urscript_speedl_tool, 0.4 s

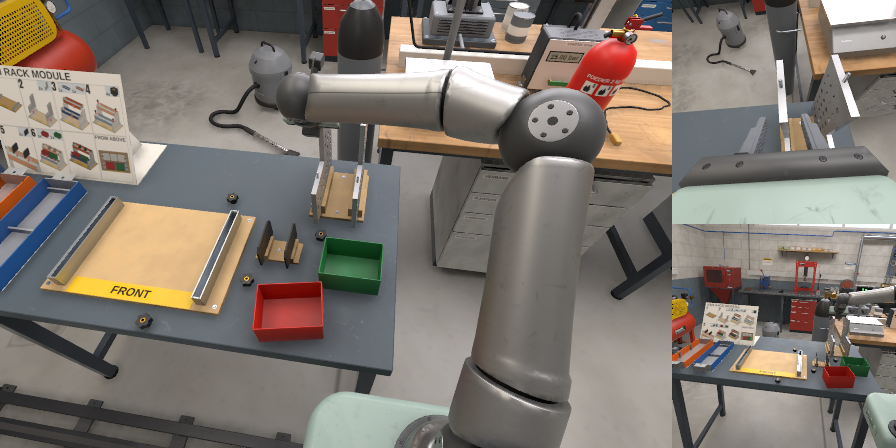R -37 445 660, 11 69 72, 99 0 -15, 48. Base. Camera 682, 0 78 62, 100 0 0

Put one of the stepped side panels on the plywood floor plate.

speedl(in_tool([0.000, 0.000, 0.107, 0.00, 0.00, 0.00]), a=5)
rq_move(144)
set_base([0.000, 0.000, 0.000])
